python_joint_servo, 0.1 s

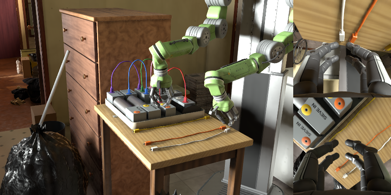R joints 5 5 64 21 42 -131 -66, 509 -261 150, -25 -8 -97, -31 95 1, 14, tips 19 -15 146, 18 15 147, -18 15 146, -18 -15 147. L joints -34 -4 57 24 58 -134 156, 321 -5 58, -48 16 -86, -30 -95 -1, 15, tips 19 16 146, 18 -16 147, -18 -16 147, -18 16 146. Torso joints 816. Base. Camera 1714 471 636, -79 -53 -31, -56 83 0
right.servo_j([0.088, 0.091, 1.116, 0.369, 0.733, -2.290, -1.155])
right.gripper.move(0.014)
right.move_thumb(0.019, -0.015, 0.146)
right.move_index(0.018, 0.015, 0.147)
right.move_middle(-0.018, 0.015, 0.146)
right.move_ring(-0.018, -0.015, 0.147)
left.servo_j([-0.591, -0.066, 0.987, 0.415, 1.009, -2.338, 2.726])
left.gripper.move(0.015)
left.move_thumb(0.019, 0.016, 0.146)
left.move_index(0.018, -0.016, 0.147)
left.move_middle(-0.018, -0.016, 0.147)
left.move_ring(-0.018, 0.016, 0.146)
torso.move(0.816)
base.move(0.000, 0.000, 0.000)

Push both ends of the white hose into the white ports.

right.servo_j([0.087, 0.100, 1.109, 0.366, 0.732, -2.288, -1.156])
right.move_thumb(0.019, -0.016, 0.147)
right.move_middle(-0.018, 0.014, 0.146)
left.servo_j([-0.573, 0.082, 0.842, 0.331, 1.012, -2.321, 2.686])
left.move_thumb(0.019, 0.015, 0.146)
left.move_index(0.018, -0.016, 0.146)
left.move_middle(-0.018, -0.016, 0.146)
